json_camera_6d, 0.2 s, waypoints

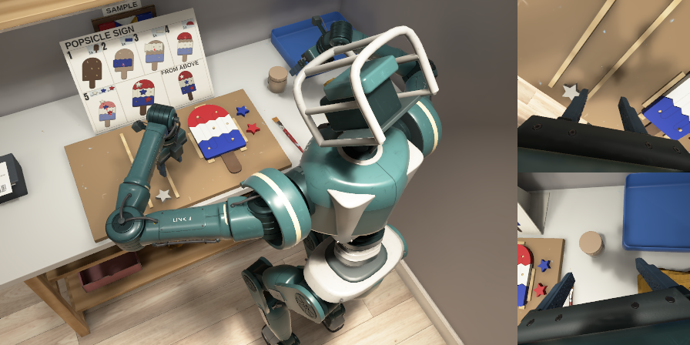R 155 -353 1468, -37 18 91, 75 -52 41, 110. L -256 -22 1311, -5 57 82, 58 -65 49, 55. Base. Camera 1158, 4 -57 -82
{"right": {"position": [0.155, -0.353, 1.468], "rotation": [-0.551, -0.833, -0.058, 0.749, -0.524, 0.406], "gripper": 0.110}, "left": {"position": [-0.256, -0.022, 1.311], "rotation": [-0.816, -0.499, 0.292, 0.576, -0.653, 0.491], "gripper": 0.055}, "base": [0.000, 0.000, 0.000]}

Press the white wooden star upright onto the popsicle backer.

{"right": {"position": [0.155, -0.353, 1.468], "rotation": [-0.550, -0.833, -0.060, 0.744, -0.521, 0.418], "gripper": 0.110}, "left": {"position": [-0.268, 0.011, 1.288], "rotation": [-0.959, -0.259, 0.118, 0.279, -0.778, 0.563], "gripper": 0.055}, "base": [0.000, 0.000, 0.000]}
